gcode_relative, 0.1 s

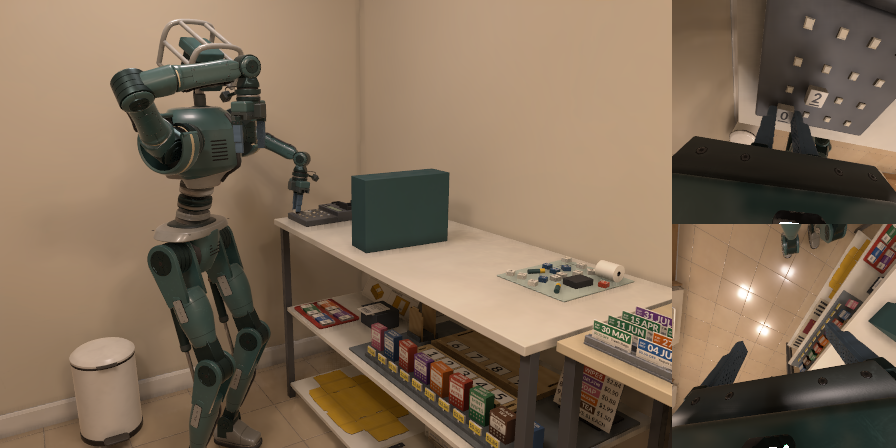R 342 -237 398, 0 0 -100, 0 100 0, 110. L 125 503 51, -10 -12 -99, 77 -64 0, 21. Base. Camera 1113 -1591 562, -35 90 -24, 93 36 -2

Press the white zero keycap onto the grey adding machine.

T2 G91 G1 X0.0 Y0.2 Z-4.3 A0.0 B0.0 C0.0 S12.2
